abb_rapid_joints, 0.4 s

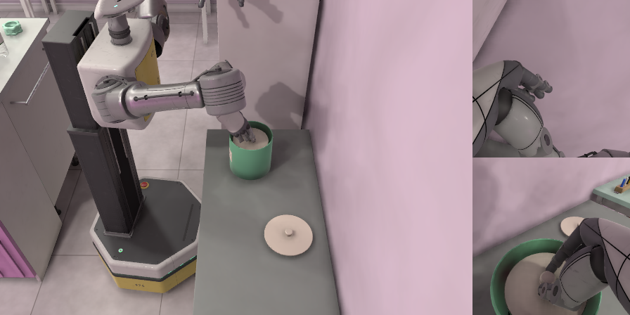R joints 109 44 -98 134 -116 94 -2, 483 -103 146, 38 26 -89, 57 -82 0, 7, tips 16 35 134, 16 68 135, 7 48 68, -11 47 60. L joints 13 133 45 133 -88 31 -32, 371 49 549, 32 -91 -26, -95 -32 -4, 104, tips 9 10 133, 25 -112 135, 6 -113 135, -11 -113 131. Torso joints 639. Camera 571 -1160 1134, -9 69 -72, 99 13 0
T_ROB_R: MoveAbsJ [108.6,43.8,-98.5,133.9,-115.6,94.3,-1.6], vmax, fine, tool0;
T_ROB_R: g_MoveTo 7.0;
T_ROB_R: Set_thumb [16.0,34.8,133.7];
T_ROB_R: Set_index [16.4,67.6,135.5];
T_ROB_R: Set_middle [7.3,48.4,67.5];
T_ROB_R: Set_ring [-10.8,46.9,60.4];
T_ROB_L: MoveAbsJ [12.8,133.5,44.6,132.5,-87.6,30.7,-31.8], vmax, fine, tool0;
T_ROB_L: g_MoveTo 103.7;
T_ROB_L: Set_thumb [8.8,9.9,133.1];
T_ROB_L: Set_index [24.9,-112.4,134.9];
T_ROB_L: Set_middle [6.5,-112.6,135.3];
T_ROB_L: Set_ring [-11.4,-113.2,131.3];
Set_torso [639.5];

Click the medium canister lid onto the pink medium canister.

T_ROB_R: MoveAbsJ [108.4,43.6,-98.5,133.8,-115.8,94.3,-1.5], vmax, fine, tool0;
T_ROB_R: g_MoveTo 12.3;
T_ROB_R: Set_thumb [15.1,29.5,134.2];
T_ROB_R: Set_index [16.3,72.1,135.7];
T_ROB_R: Set_middle [7.3,48.3,68.2];
T_ROB_L: MoveAbsJ [12.8,133.5,44.6,132.5,-87.6,30.6,-31.8], vmax, fine, tool0;
